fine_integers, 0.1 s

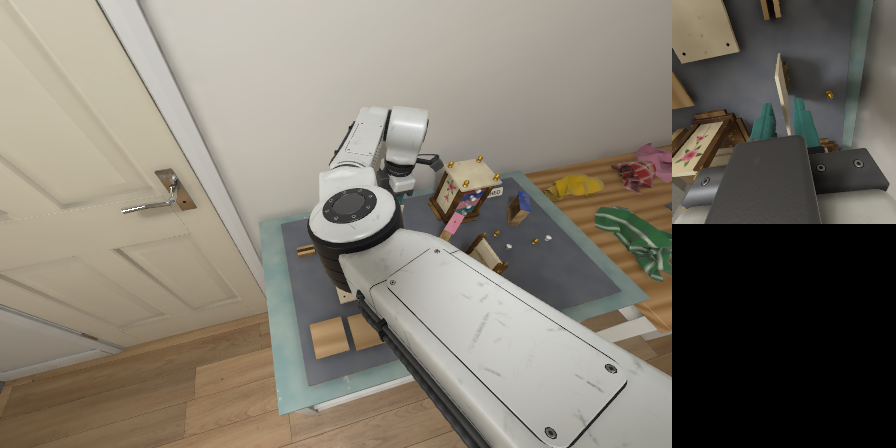R 922 -81 157, -2 0 -100, 100 0 -2, 24. Base. Camera 514 176 681, 58 -15 -80, -26 -97 0
92165,-8080,15678,-22112,-22079,235,2443,0,0,0

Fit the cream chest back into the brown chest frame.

92089,-8050,13635,-22130,-22073,220,43,5,2,-1
